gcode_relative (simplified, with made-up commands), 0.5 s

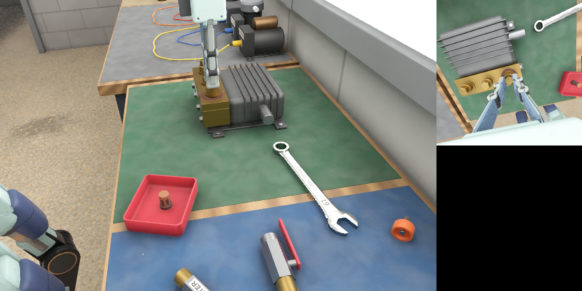R 520 -86 975, 0 0 -100, -37 -93 0, 19. Base. Camera 200 -681 1275, 39 71 -58, 86 -51 -6

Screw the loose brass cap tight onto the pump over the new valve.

G91 G1 X-1.0 Y0.1 Z-0.4 A0.1 B0.0 C-58.0 S0.0
